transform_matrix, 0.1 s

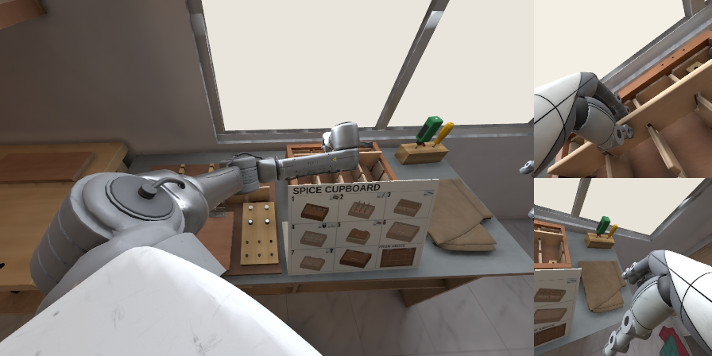R 604 -154 407, 0 0 -100, 100 0 0, 104, tips 9 -10 133, 25 112 135, 7 113 135, -11 113 131. L 773 278 116, 9 3 -100, -75 -66 -9, 2, tips 17 -40 134, 26 -58 136, 6 -58 135, -11 -46 60. Base. Head 41 48. Camera 117 52 701, 50 44 -75, 65 -76 0
right matrix: 0.000 1.000 -0.002 0.604 1.000 0.000 -0.001 -0.154 -0.001 -0.002 -1.000 0.407; gripper: 0.104; thumb: 0.009 -0.010 0.133; index: 0.025 0.112 0.135; middle: 0.007 0.113 0.135; ring: -0.011 0.113 0.131
left matrix: 0.656 -0.749 0.092 0.773 -0.754 -0.656 0.031 0.278 0.037 -0.090 -0.995 0.116; gripper: 0.002; thumb: 0.017 -0.040 0.134; index: 0.026 -0.058 0.136; middle: 0.006 -0.058 0.135; ring: -0.011 -0.046 0.060
base: 0.000 0.000 0.000
head: 0.714 0.839

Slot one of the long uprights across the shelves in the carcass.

right matrix: 0.000 1.000 -0.001 0.604 1.000 0.000 -0.001 -0.154 -0.001 -0.001 -1.000 0.407
left matrix: 0.656 -0.749 0.098 0.773 -0.754 -0.656 0.037 0.278 0.036 -0.098 -0.995 0.092; gripper: 0.000; thumb: 0.020 -0.089 0.103; index: 0.018 -0.028 0.119; middle: 0.005 -0.034 0.120
